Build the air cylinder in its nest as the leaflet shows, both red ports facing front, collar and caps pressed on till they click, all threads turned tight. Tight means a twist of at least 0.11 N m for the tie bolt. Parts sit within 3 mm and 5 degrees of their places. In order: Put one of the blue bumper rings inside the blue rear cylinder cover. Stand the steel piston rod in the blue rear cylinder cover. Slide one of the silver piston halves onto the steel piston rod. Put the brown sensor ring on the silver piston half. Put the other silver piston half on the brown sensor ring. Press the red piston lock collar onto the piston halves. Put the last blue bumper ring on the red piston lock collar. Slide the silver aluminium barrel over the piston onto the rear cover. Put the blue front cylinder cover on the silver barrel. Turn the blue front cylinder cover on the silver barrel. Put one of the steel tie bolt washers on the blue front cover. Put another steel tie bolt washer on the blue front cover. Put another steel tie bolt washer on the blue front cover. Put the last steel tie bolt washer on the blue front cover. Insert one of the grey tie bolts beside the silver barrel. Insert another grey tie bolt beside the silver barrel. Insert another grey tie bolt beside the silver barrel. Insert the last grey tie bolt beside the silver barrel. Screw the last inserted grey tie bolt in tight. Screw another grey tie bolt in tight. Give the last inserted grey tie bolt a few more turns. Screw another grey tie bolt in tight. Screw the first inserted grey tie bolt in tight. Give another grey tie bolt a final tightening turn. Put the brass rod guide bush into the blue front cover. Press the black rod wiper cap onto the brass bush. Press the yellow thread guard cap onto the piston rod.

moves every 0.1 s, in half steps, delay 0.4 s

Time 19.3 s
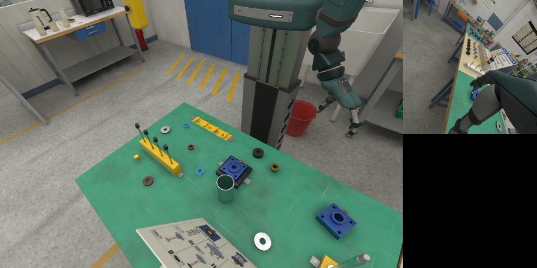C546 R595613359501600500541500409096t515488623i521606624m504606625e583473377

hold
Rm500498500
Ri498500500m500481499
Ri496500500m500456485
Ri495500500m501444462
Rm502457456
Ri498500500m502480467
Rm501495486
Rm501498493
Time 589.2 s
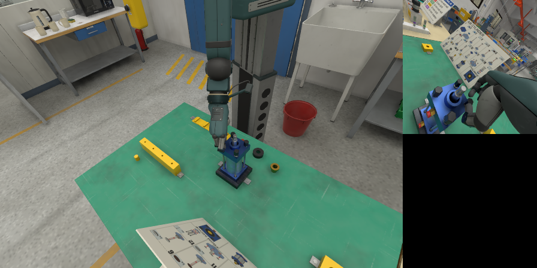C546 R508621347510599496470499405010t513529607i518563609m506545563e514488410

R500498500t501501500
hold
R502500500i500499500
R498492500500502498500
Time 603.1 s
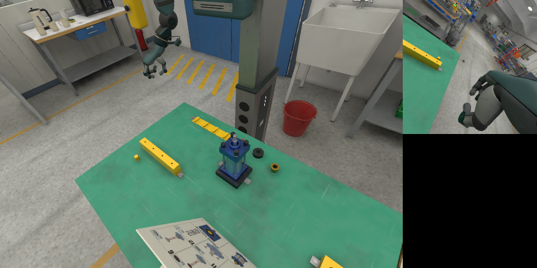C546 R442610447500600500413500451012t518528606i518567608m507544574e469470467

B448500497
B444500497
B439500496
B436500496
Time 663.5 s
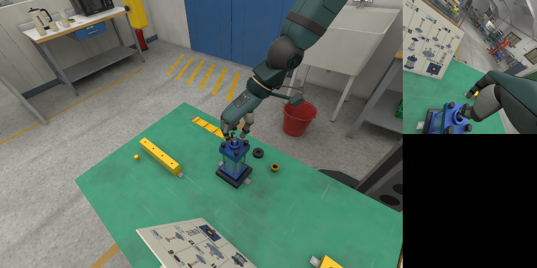C546 R517605341500600500403499474013t515528624i516566626m506544574e595480367

R500512510
hold
hold
hold
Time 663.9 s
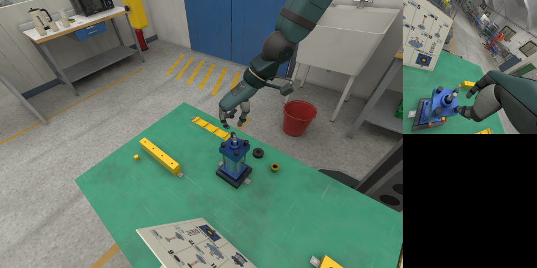C546 R517607356500600500401500483013t515528624i516566626m506544574e593481373

R500522500
R500544500
R500546502500500500500
R500534502
R502520500
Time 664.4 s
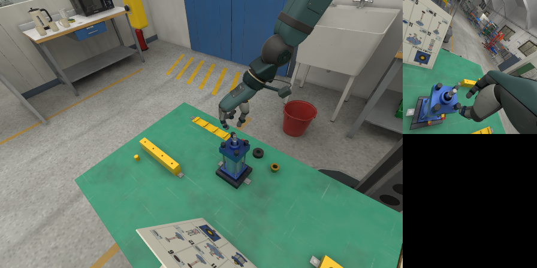C546 R516609357500600500401500484013t515528624i516566626m506544574e592483374

hold
hold
hold
Rt500506500i500494500
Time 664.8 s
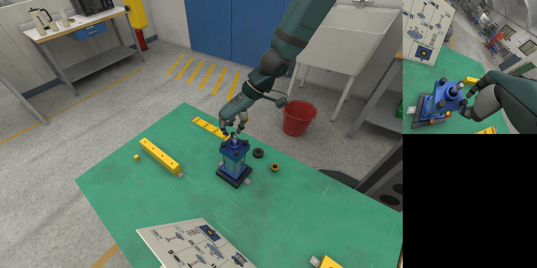C546 R516617358500600500401500484013t515528624i516566626m506544574e590490373

hold
Ri500493500
Rt500505500i500493500
Rt500504500
Rt500503499i501495498
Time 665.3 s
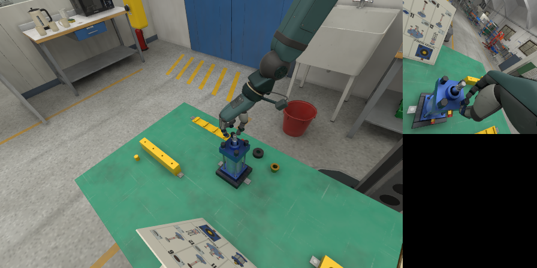C546 R516618357500600500401500484009t515530624i516564626m506544574e590490373

Rt501509497i502489496m500500498
Rt502515494i503484493m500500497
hold
Rt502516495i503483494m500500497
Rm500500497
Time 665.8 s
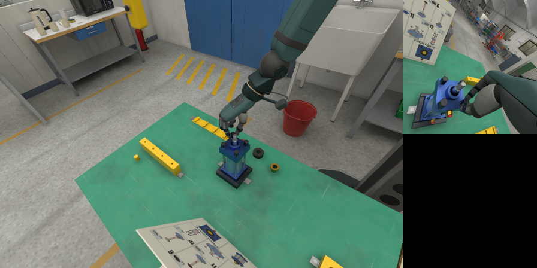C546 R516618357500600500401500484003t515533625i515559627m506544574e590490373

hold
Rm500500497
hold
Rm500500497
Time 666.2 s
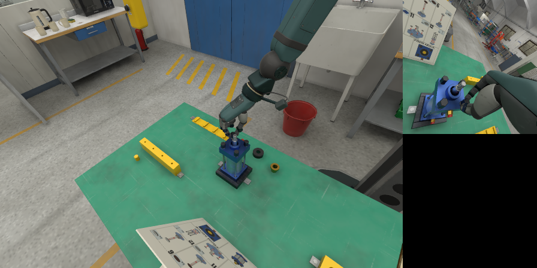C546 R516618357500600500401500484002t515534624i516558626m506544571e590490373

hold
Rm500500497
hold
Rm500500497
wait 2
